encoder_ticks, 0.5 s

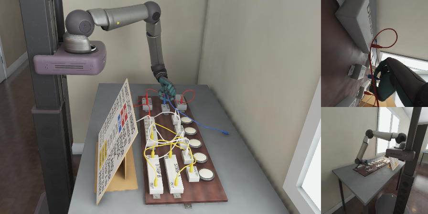R joints -30 84 14 75 110 -88 -82, 448 103 872, -40 -76 -52, 86 -50 7, 1, tips 17 34 107, 19 56 108, 7 45 65, -10 42 58, -21 41 52. Torso joints 853. Base. Camera 253 -1192 1510, 12 88 -46, 99 -10 6
1703,3009,2206,2898,3298,1046,1111,1,17,34,107,19,56,108,7,45,65,-10,42,58,-21,41,52,853,0,0,2048

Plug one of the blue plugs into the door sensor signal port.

1703,3030,2208,2875,3297,1046,1098,0,18,38,105,19,51,106,7,45,65,-10,42,57,-21,41,52,853,0,0,2048
